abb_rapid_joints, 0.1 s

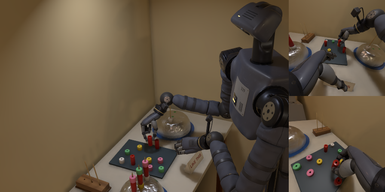R joints -8 18 20 107 47 -70 -3, 450 -326 901, 3 41 -91, 100 -7 0, 8, tips 15 30 125, 16 62 126, 7 44 69, -10 41 61, -21 40 55. L joints 22 11 -87 111 -11 -58 100, 271 -197 926, -15 -65 -75, -98 22 0, 96, tips 15 12 123, 21 -106 124, 4 -106 125, -13 -107 122, -28 -104 102. Torso joints 827. Camera 559 1065 1907, -6 -88 -48, -99 11 -7
T_ROB_R: MoveAbsJ [-8.3,17.9,20.3,106.8,46.8,-69.6,-2.8], vmax, fine, tool0;
T_ROB_R: g_MoveTo 8.2;
T_ROB_R: Set_thumb [15.0,29.6,124.5];
T_ROB_R: Set_index [15.8,62.0,126.2];
T_ROB_R: Set_middle [6.6,43.5,68.9];
T_ROB_R: Set_ring [-9.6,40.6,61.3];
T_ROB_R: Set_little [-21.2,40.2,55.5];
T_ROB_L: MoveAbsJ [22.5,11.5,-86.7,111.1,-11.0,-58.2,100.1], vmax, fine, tool0;
T_ROB_L: g_MoveTo 96.0;
T_ROB_L: Set_thumb [15.1,12.0,123.1];
T_ROB_L: Set_index [21.1,-105.7,124.2];
T_ROB_L: Set_middle [4.0,-106.2,125.3];
T_ROB_L: Set_ring [-12.5,-106.9,121.5];
T_ROB_L: Set_little [-28.1,-104.4,102.2];
Set_torso [827.1];

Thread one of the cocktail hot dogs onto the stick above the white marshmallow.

T_ROB_R: MoveAbsJ [-9.0,22.0,24.8,111.1,51.4,-75.3,-0.4], vmax, fine, tool0;
T_ROB_R: g_MoveTo 0.0;
T_ROB_R: Set_thumb [15.3,35.6,123.4];
T_ROB_R: Set_index [16.5,56.3,124.8];
T_ROB_R: Set_middle [6.5,43.4,69.2];
T_ROB_R: Set_ring [-9.6,41.0,60.7];
T_ROB_R: Set_little [-20.7,39.7,55.8];
T_ROB_L: MoveAbsJ [22.5,11.4,-86.7,111.1,-11.0,-58.2,100.1], vmax, fine, tool0;
